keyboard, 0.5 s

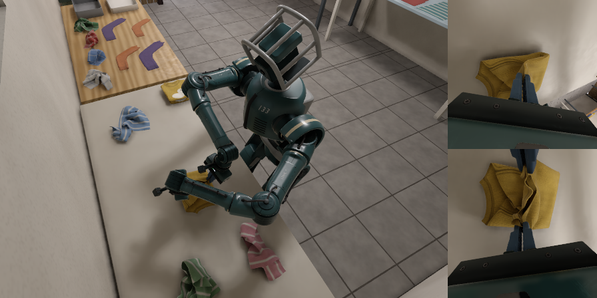R -46 940 617, -33 94 10, -61 -29 73, 5. L -151 940 574, 0 90 43, -13 -43 90, 4. Base. Camera 1879, 1 77 64, 100 -1 0

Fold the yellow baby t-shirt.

R> d10 f24 s24 i3 q4 x1 L> d9 f24 s24 i4 e4 x2
